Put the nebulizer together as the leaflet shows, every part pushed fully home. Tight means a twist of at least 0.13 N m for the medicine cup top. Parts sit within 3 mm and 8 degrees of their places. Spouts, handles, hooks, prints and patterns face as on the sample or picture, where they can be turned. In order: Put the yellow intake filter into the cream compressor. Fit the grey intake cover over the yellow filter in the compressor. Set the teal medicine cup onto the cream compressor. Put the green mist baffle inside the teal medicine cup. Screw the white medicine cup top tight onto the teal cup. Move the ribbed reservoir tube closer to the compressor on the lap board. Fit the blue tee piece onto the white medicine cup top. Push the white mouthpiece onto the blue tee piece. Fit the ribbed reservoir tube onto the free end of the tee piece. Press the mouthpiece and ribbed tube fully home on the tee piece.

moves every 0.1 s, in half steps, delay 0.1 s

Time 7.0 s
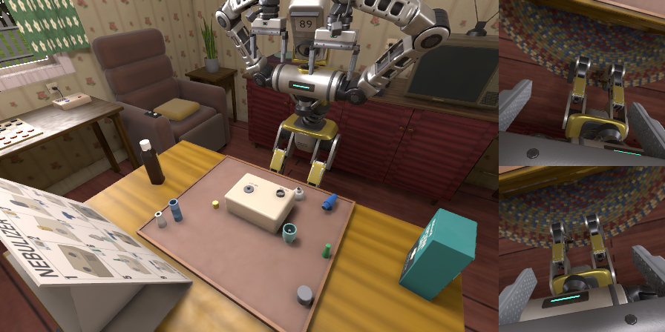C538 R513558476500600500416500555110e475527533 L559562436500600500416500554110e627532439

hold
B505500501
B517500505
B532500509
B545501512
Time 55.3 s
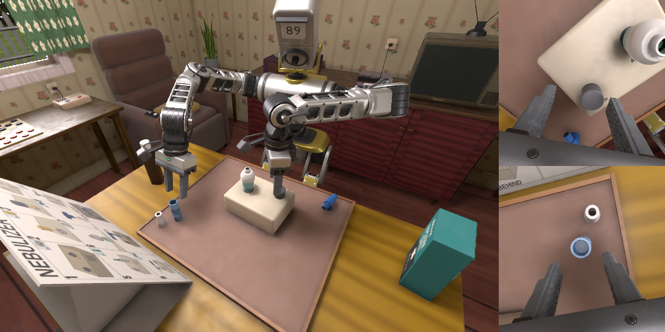C538 R439622367486597478416500554047e449565453 L512612365500600500496500600059e581562385

hold
hold
hold
R498520499 L522510503500490500487
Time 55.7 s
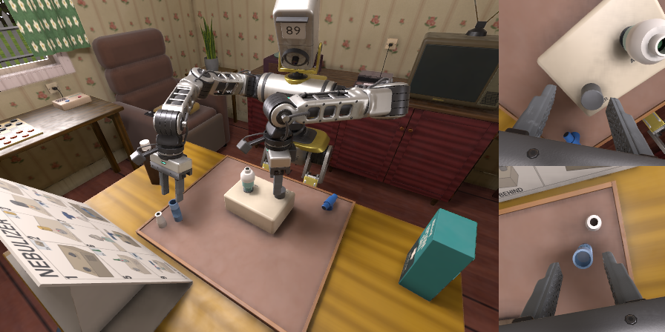C538 R438621366486597478416500554047e452568449 L512612365500600500496500600059e581562385

R499542497 L546520508500478500500
R499550496 L564528511500470500500
R497544495 L571532514500464500500
R497526497 L576532513500462500500
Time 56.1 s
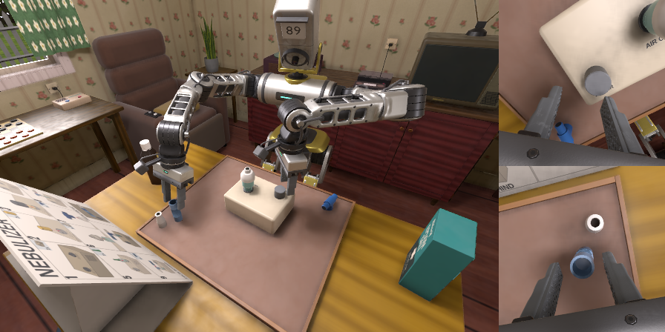C538 R438630365486597478416500554047e451571449 L522617367500600500478500598046e591563384

R500508500500500500467 L577532513501464498500e575508507
L577534513501464498500e574508512
L575534515500462500500
L576532513500462500500
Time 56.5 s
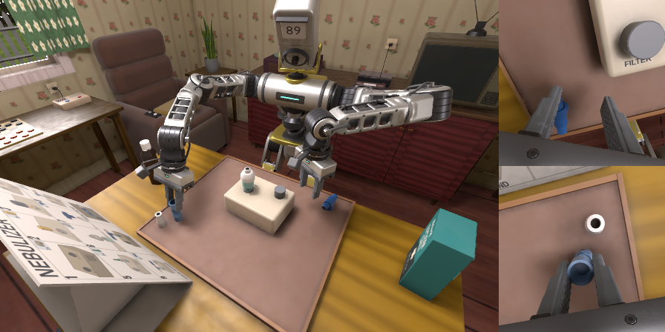C538 R438632365486597478416500554025e451573448 L539624370500600500451500587046e608565385

L574532512501464498500
L564528511503470499500
R501498503 L548522508502478501500
R510486509500496500500e494478513 L525512506500488500500
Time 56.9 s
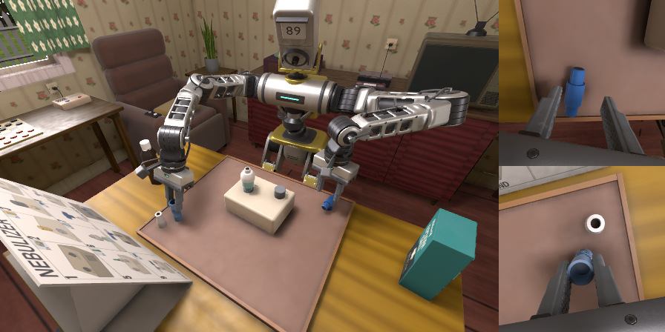C538 R438632365486597478416500554025e451573449 L555631373500600500430499571046e625571390

R518472522500492500500
R538478545500484500500
R558494564500476500500
R569500574500474500500
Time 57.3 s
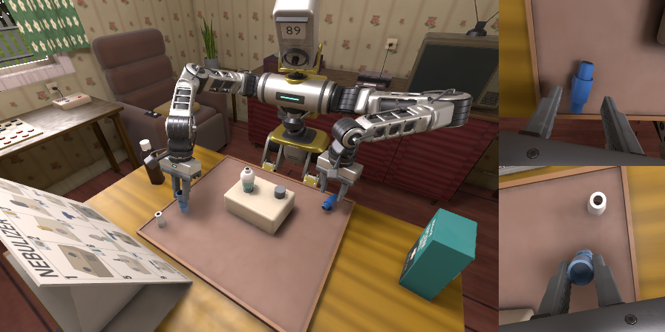C538 R446628374488596476410500544025e444564458 L556632374500600500429500570046e626571391

R573500577501472498500e472460556
R572500579501472498500
R570500578503472499500
R571500576502472501500
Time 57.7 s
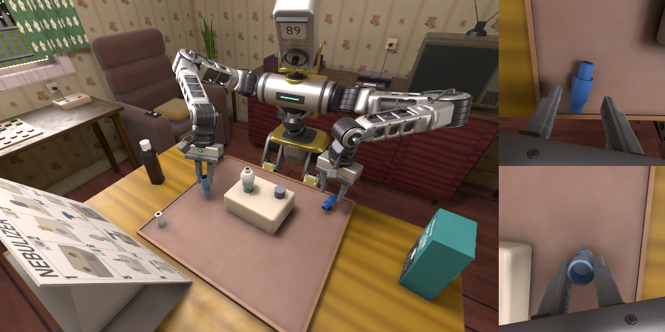C538 R461628391494596474403500524025e439556470 L556631374500600500429500570046e626571391

R569500576502472501500
R560500564500476500500e493482529
R547500550501482498500e498486520
R527502529503490499500
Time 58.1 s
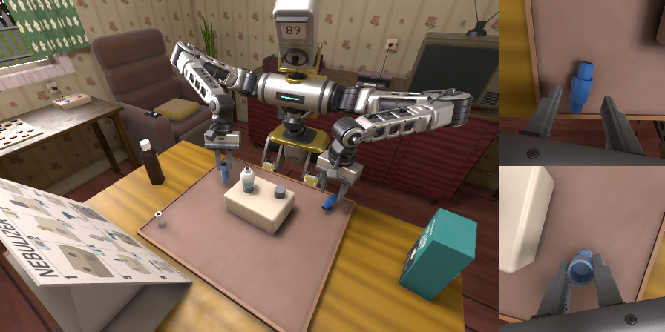C538 R474628405498596473400500507025e437552477 L556631374500600500429500570046e626571391

hold
R500500500
hold
hold
R500508500
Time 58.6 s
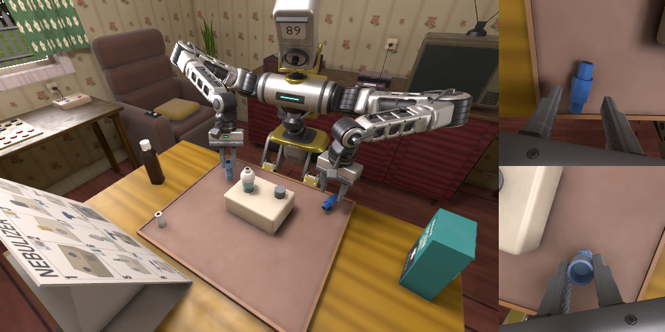C538 R475628407499597474400500505025e437552477 L556631374500600500429500570046e626571391

R502518501
R502518501
R501514498
hold
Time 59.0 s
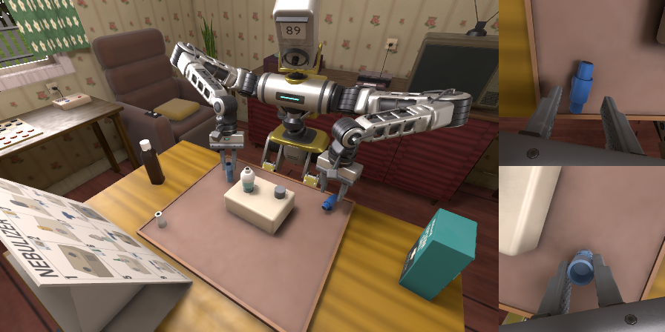C538 R476631407499597474400500505025e437554476 L556631374500600500429500570046e626571391

hold
hold
R500500500500500500517 L503518499
L504536499
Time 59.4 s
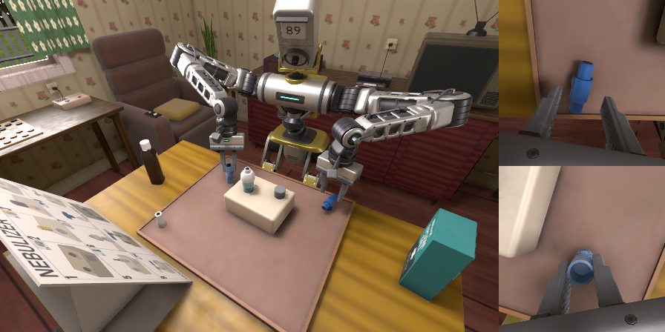C538 R476631406499597474400500505025e437554475 L556632374500600500429500570046e626572391

L504540499
R499496502 L500536500
R499476502 L500522500
R498452499 L499508502500500500467
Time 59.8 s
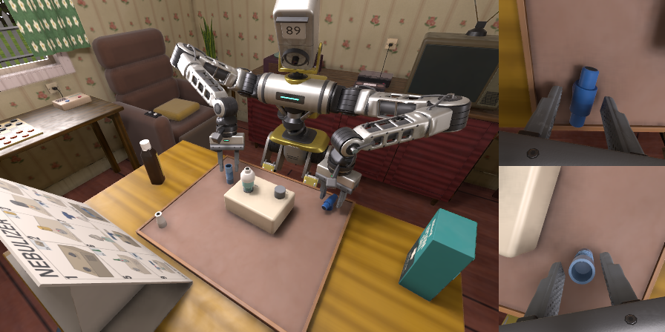C538 R476631407499597475400500505042e437553476 L557640374500600500429500570046e626575390

R494440492500502500500
R483444482497506501500e507482511
R458470460493512502500e506492500
R435500438491520503500
